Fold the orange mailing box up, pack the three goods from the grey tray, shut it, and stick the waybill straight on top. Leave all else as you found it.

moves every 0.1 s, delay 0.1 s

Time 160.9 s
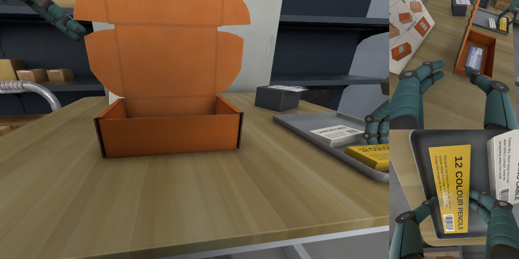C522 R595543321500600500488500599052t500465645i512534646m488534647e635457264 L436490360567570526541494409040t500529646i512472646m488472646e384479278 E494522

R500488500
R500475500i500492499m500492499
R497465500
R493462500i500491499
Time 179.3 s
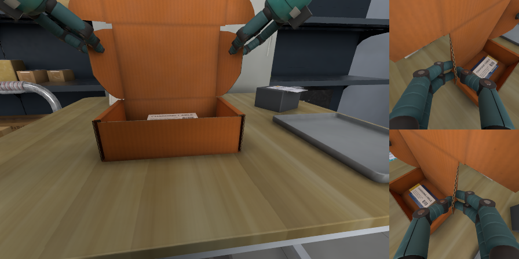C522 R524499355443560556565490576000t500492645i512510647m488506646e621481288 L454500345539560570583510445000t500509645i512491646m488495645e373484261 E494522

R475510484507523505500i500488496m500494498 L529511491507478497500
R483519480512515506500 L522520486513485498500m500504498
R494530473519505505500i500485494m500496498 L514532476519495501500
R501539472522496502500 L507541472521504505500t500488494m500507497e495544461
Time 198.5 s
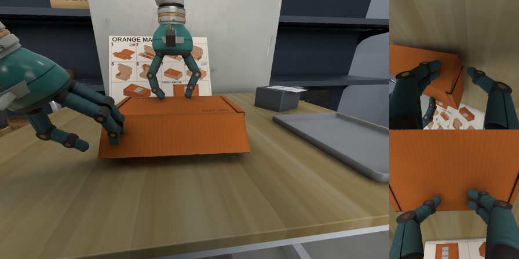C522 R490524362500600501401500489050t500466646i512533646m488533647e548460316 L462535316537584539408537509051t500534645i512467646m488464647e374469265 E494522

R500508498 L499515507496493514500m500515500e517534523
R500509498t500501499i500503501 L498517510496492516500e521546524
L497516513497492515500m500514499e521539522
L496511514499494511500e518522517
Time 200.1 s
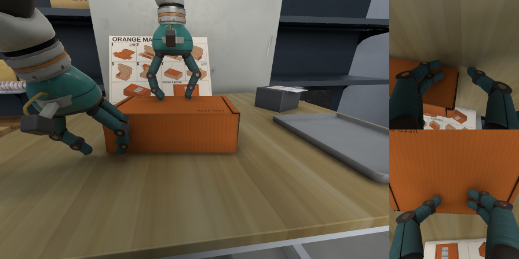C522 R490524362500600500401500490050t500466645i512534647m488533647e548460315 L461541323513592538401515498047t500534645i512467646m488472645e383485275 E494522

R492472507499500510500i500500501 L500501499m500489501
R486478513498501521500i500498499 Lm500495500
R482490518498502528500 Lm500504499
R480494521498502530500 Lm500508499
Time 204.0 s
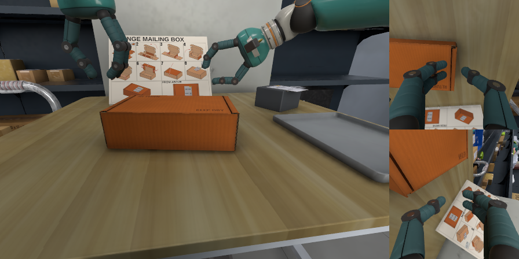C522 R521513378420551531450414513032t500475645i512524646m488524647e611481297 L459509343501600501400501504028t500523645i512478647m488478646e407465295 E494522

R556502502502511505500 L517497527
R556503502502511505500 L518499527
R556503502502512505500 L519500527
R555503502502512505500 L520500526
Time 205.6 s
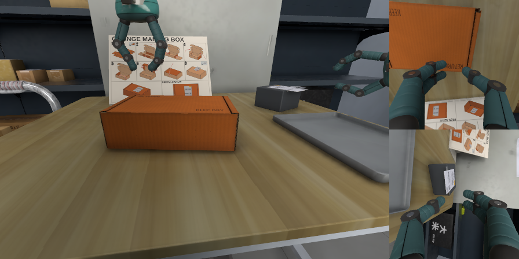C522 R607516383446526580486403522034t500474645i512525647m488525647e635488262 L472508362500600500400500504029t500524645i512478647m488477646e429462302 E494522

hold
hold
hold
R491512510t500505500i500495500m500495500
R483524520
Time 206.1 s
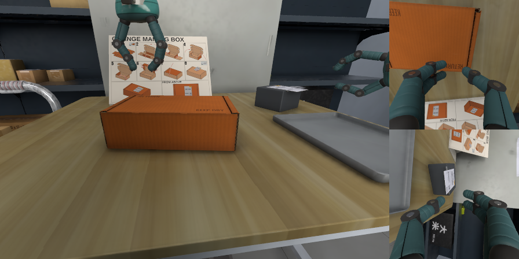C522 R606518384446526580486403522033t500475645i512524647m488524647e634489264 L472508362500600500400500504029t500524645i512478647m488477646e429462303 E494522

R478529525i500495500m500495500
R479526524500499500500t500503499i500497499m500497499
R481519523t500510496i500492497m500491497
R483511522t500503499i500497499m500497499
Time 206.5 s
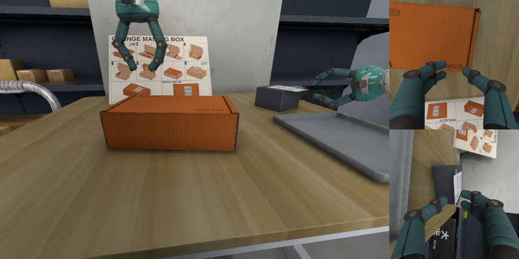C522 R598528393445526579486403521023t500479645i512519646m488520646e628497272 L472508362500600500400500504029t500524645i512478647m488477646e429462302 E494522

R484505521t500507498i500494499m500494499
R486502520t500496503i500503502m500504502
R492500512t500496502
R497500504m500504501
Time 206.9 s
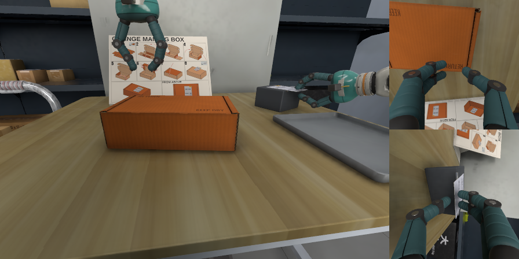C522 R592530402445526579486403521015t500484644i512516646m488516646e620500282 L472508362500600500400500504029t500524645i512478647m488477646e429462302 E494522

hold
hold
Rt500504500i500496500m500496500
Ri500495500m500495500
Rt500505500i500495500
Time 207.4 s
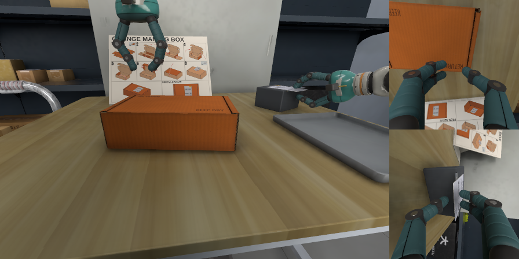C522 R591530402445526580486403521016t500483645i512516647m488516647e619500283 L472508362500600500400500504029t500524645i512478647m488477646e429462302 E494522

Rt500505500i500495500m500495500
Rt500504500i500495500m500495500
Rt500504500i500494500m500495500
R500500500t500504500i500499499m500498500
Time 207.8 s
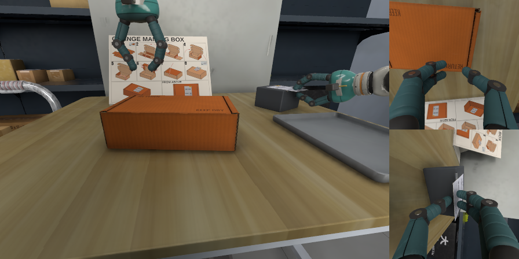C522 R591530402445526580486403521007t500488645i512512647m488512647e619500283 L472508362500600500400500504029t500524645i512478647m488477646e429462302 E494522

Rt500504500i500500499m500500499
Rt500504500
Rt500504501
Rt500502499i500496499m500496499
Rt500505497i500493498m500492498
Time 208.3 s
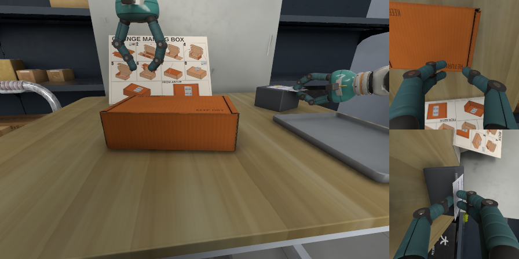C522 R591530402445526580486403521002t500493646i512512647m488512646e619500283 L472508362500600500400500504029t500524645i512478647m488477646e429462302 E494522

R500499500t500509494i500489496m500489496
R500495500
R500488501t500510495i500490496m500490496
R499481502
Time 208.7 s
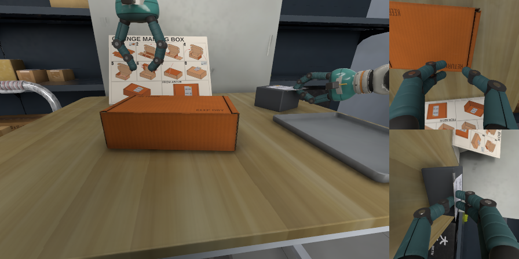C522 R591528402445526580486403521000t500495644i512509646m488509646e620498283 L472508362500600500400500504029t500524645i512478647m488477646e429462302 E494522

R499474502e506486500
R501467499m500492497e509484496
R504464493t500508496e515477490
R500467485500502500500e520474484
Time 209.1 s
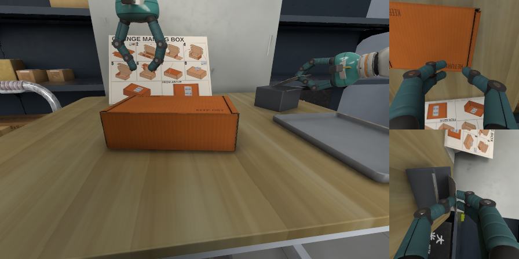C522 R592515402445526580485403522000t500495644i512508646m488508646e624491281 L472508362500600500400500504029t500524645i512478647m488477646e429462302 E494522

R491472479500504500500m500492497
R476482475500506500500
R465492474500508500500
R462497475501508500500
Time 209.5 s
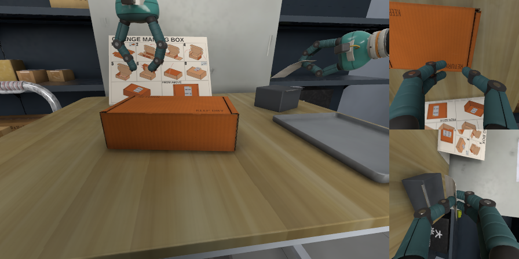C522 R583507392453527584487404523000t500495644i512508646m488508646e632477273 L472508362500600500400500504029t500524645i512478647m488477646e429462302 E494522

R466497477501507501500
R470498479500507501500e499475502
R467499477499508500500e497486504 Le500501500
R460501472499510499500
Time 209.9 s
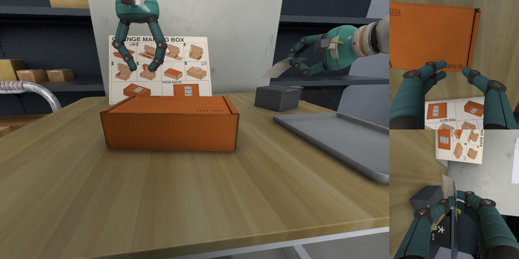C522 R571506384461525589491403523000t500495644i512508646m488508646e632466273 L472508362500600500400500504029t500524645i512478647m488477646e429462302 E494522

R456499470500511500500
R455499469500511500500
R456498470500511500500e483514527
R455497470500511500500
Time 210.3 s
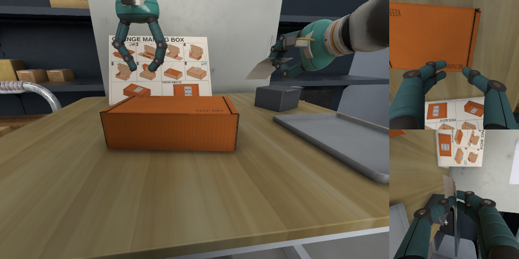C522 R550506369478526594494403525000t500495644i512508646m488508646e627468282 L472508362500600500400500504029t500524645i512478647m488477646e429462302 E494522

R455497470500511500500
R456497470500511500500
R456498471500512500500e448530543
R455498472500512500500e437528542
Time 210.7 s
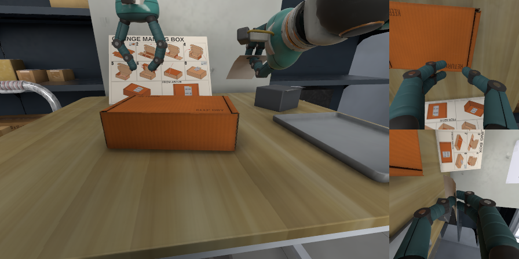C522 R531504356493526596498403526000t500495644i512508646m488508646e609480299 L472508362500600500400500504029t500524645i512478647m488477646e429462303 E494522

R454500475500510500500e432525535
R453501479500508500500e431522527
R452504484500505500500e434518519
R449506489e439528508
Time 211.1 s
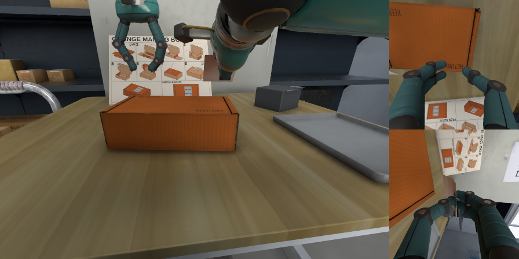C522 R514505348503526596501403526000t500495644i512508646m488508646e588488309 L472508362500600500400500504029t500524645i512478647m488477646e429462302 E494522

R448507493e444547494
R449509494e447545488
R465507496e463524491
R484502498
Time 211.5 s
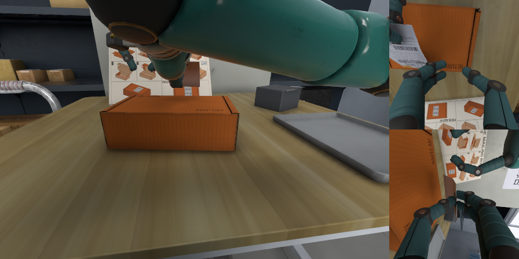C522 R492508345504526596501404526000t500495644i512508646m488508646e563503309 L472508362500600500400500504029t500524645i512478647m488477646e429462302 E494522

hold
hold
hold
R500510500t500507497 L512504500
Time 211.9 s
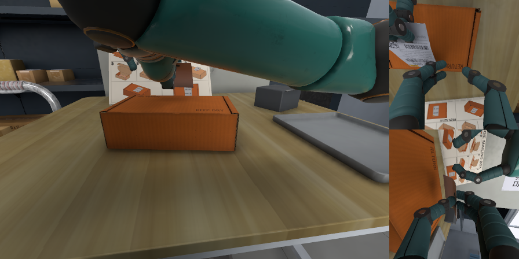C522 R491508345504526596501403526000t500495644i512508646m488508646e559505308 L472508362500600500400500504029t500524645i512478647m488477646e429462302 E494522

R500518499t500503499i500497499m500497499 L524508500
R501521498498500500500t500499500i500501500m500501500 L531510499
R500519496496500500500t500498500i500502500m500502500 L530509499
R499515494492500500500t500497500i500503500m500503500 L530508499500501500500
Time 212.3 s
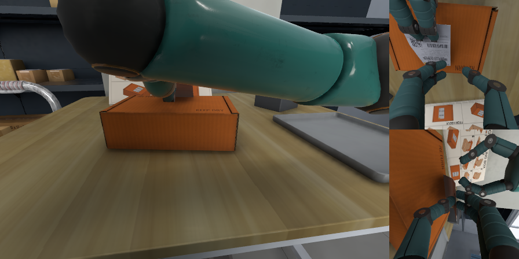C522 R491516344504529596501404529000t500494644i512509646m488509646e560509306 L483512361500600500400500504029t500524645i512478647m488477646e437464304 E494522

R499511494490500501500t500497500i500504500m500504500e499504498 L528507499
R500506496493500501500t500497500i500502500m500502500 L518504499
hold
hold
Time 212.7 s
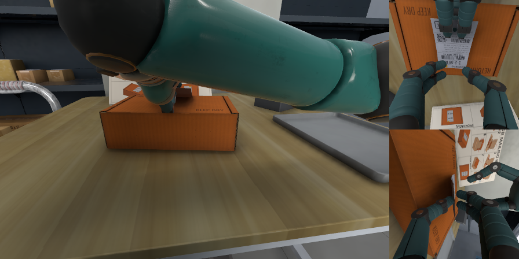C522 R491519342504538593502407538004t500491644i512512646m488512646e559510305 L491513361500600500400500505029t500524645i512478647m488477646e444464304 E494522

Rt500499500 L499501500
hold
hold
hold
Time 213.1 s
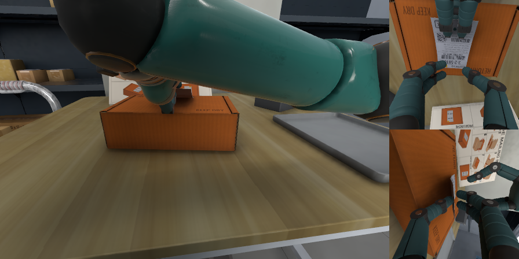C522 R491519342504538593502407538005t500490644i512512646m488512646e559510305 L491514361500600500400500505029t500524645i512478647m488477646e444464304 E494522

R501500500500498500500t500496500i500502500m500502500 L502513497
R503500500500497500500t500494500i500503500m500503500 L504526494
Rt500492501 L503528496
Rt500493502m500502501 L501521499
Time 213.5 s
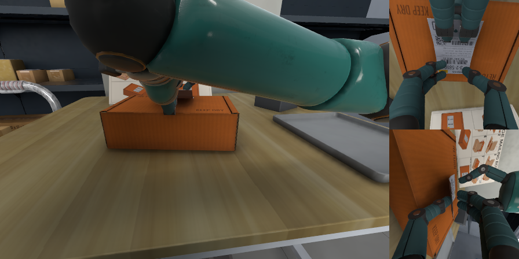C522 R491519342501538593501407538011t500486644i512514646m488514646e561510305 L492521359500600500400500505029t500524645i512478647m488477646e443467304 E494522

R500501500 L500518500
Rt500496501 L500517500
Rt500499500 L499516500i500498501
Rt500501500 L498516500
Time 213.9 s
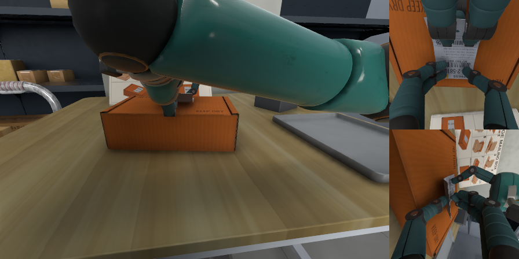C522 R491519342501538593501407538019t500479646i512515646m488515647e562510306 L492525360501600501400501505029t500525645i512479645m488478646e443471304 E494522

Rt500502500 Lt500498500i500500501m500501500
Rt500503500 Lt500493498i500503500m500505499
R500501498t500504499 Lt500488497i500507499m500509498
R500501494 Lt500486496i500509498m500510498
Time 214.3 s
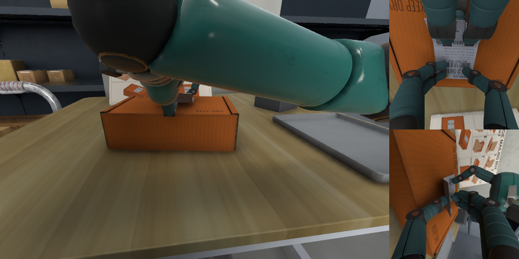C522 R491519342501538593501407538018t500480647i512515646m488515647e562510305 L492525360501600501400501505027t500523644i512479645m488479645e443471304 E494522

R500500492t500504498
R499500491t500504498e497506497 Lt500497500i500504501m500502500
R497499489500499500500t500505498e495519488 Lt500503502i500498503m500497502
R497499488e493529480 Lt500507503i500495503m500495503
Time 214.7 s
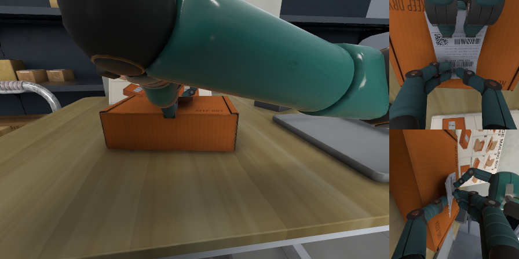C522 R491519339502538593501407538017t500481647i512515646m488515647e561514303 L493525359501600500400501505006t500510640i512487642m488488642e442471304 E494522

R498499487t500506497i500500501e493527480 Lt500509504i500493504m500493504
R499499488e493519485 Lt500510504i500492504m500492504
R499498490t500507496e494510492 Lt500510504
Rt500500501 Lt500510504i500492503m500492503
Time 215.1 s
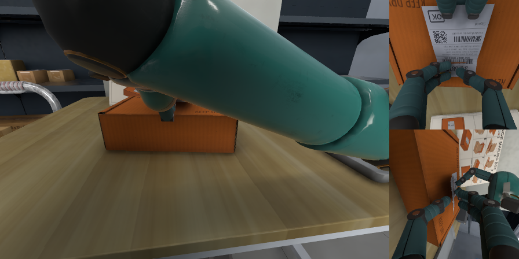C522 R491519334501537593501407537012t500486644i512515647m488515647e558523297 L492525360501600500400501505009t500513641i512487643m488487643e442471305 E494522

Rt500498502 Lm500491503
Rt500497502 Lt500510504i500492503
hold
Rt500499500 Li500492504
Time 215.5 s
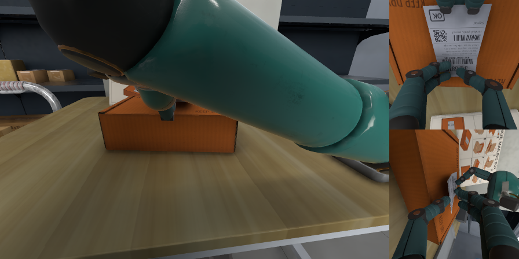C522 R491519334501537593501407537014t500484646i512515647m488515647e558523297 L492525359501600500400501505009t500513641i512486643m488486643e442471304 E494522

hold
hold
R500502502 Lt500510504i500491504
R500502503
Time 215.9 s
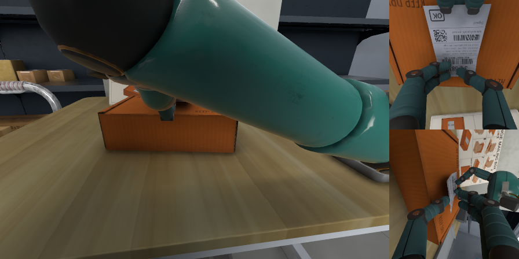C522 R491519334501537593501407537015t500483646i512515647m488515647e558523297 L492525359501600500400501505010t500513641i512486643m488486643e442471304 E494522

hold
hold
hold
R513495500500501500500e508507494 L498511502t500510504
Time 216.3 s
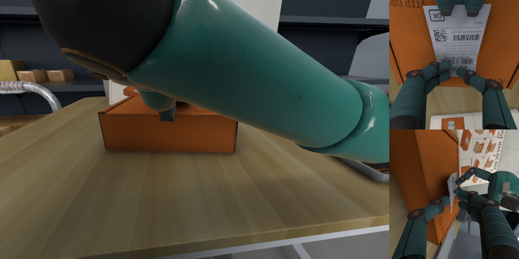C522 R491519335501537593501407537015t500483646i512515647m488515647e559523297 L492525359501600500400501505010t500513641i512486643m488486643e442471304 E494522

R528489499e515516485 L498509503
R537490499501502500500e522521479 L498507503500500501500
R540495501e526522475 L498506503
R541498506500502499500e527522472 L498506503
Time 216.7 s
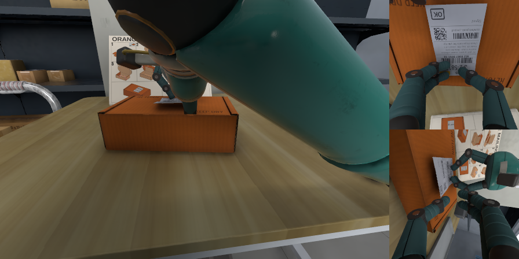C522 R503515334502537593502407537015t500483646i512515647m488515647e564528291 L492525360500600500400500505016t500517643i512484644m488483644e443471304 E494522

R543499511e525522468 L499506501
R543498517499501500500e522520467 L498507493
R544498521498501500500e523513474 L498507485
R544498524498501500500e529501486 L498507479
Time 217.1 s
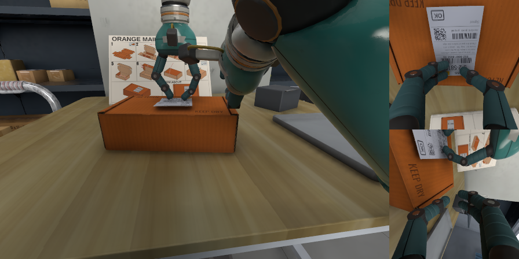C522 R524514340504539592502408539015t500483646i512515647m488515647e578539276 L492525358500600501400500505022t500520644i512482645m488480645e440471304 E494522

R544498525498501500500e535494493 L498508478
R544497524498500500500e535490495 L498508478
R541497523498500500500e532490494 L498508477
R526498515e519493496 L498508477
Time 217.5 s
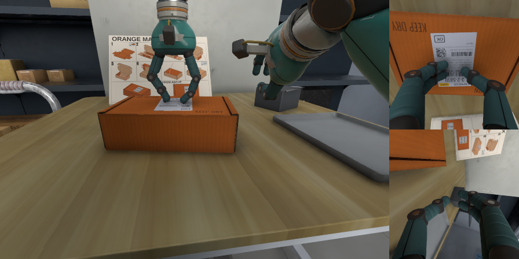C522 R542513350504542591502409542015t500483646i512515647m488515647e592535273 L491524349500600501400500505024t500521644i512481645m488479645e432472303 E494522

R509500505499500500500 L498508477
L498508477
L498508479
L498508486
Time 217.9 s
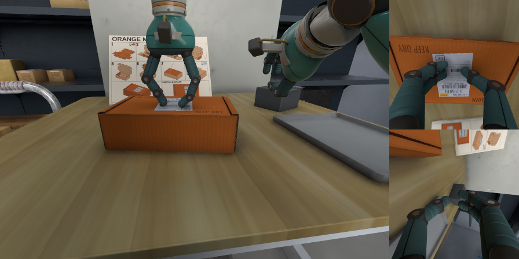C522 R545513352504542590502409542015t500483646i512515647m488515647e594535273 L491524341501600501400500505025t500521644i512481645m488479645e428473302 E494522

hold
L499508497
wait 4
R500500500
hold
hold
Rt500497500i500504500m500504500 L498490500i500497501
